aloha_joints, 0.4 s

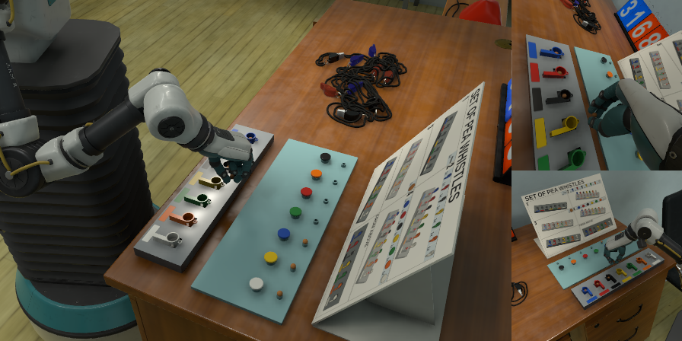R joints 13 26 119 40 -85 -12, 476 -268 63, 3 1 -100, 88 48 3, 3, tips 15 38 124, 24 56 125, 7 56 125, -10 41 62, -21 39 57. Torso joints 282. Camera 570 -971 701, -5 75 -66, 100 7 0
[0.219, 0.457, 2.080, 0.698, -1.487, -0.207, 0.03, 0.015, 0.038, 0.124, 0.024, 0.056, 0.125, 0.007, 0.056, 0.125, -0.010, 0.041, 0.062, -0.021, 0.039, 0.057, 0.282]

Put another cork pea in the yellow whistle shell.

[0.103, 0.470, 2.193, 0.682, -1.467, -0.159, 0.01, 0.015, 0.040, 0.124, 0.023, 0.056, 0.125, 0.007, 0.055, 0.125, -0.010, 0.041, 0.062, -0.021, 0.039, 0.057, 0.282]
